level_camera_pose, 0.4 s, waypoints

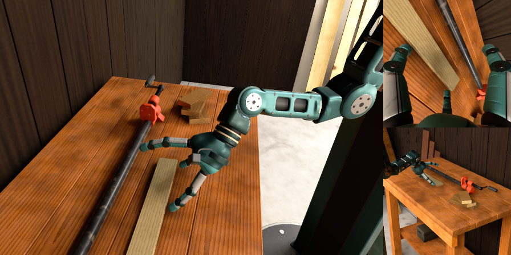R -26 479 538, -76 64 10, -21 -38 90, 148, tips 0 -84 153, 73 42 153, -73 42 153. Camera 532, 3 55 84, 100 -6 0
R493620385424564510479462590148t500500500i500500500m500500500

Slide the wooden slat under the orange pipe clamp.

R493622385
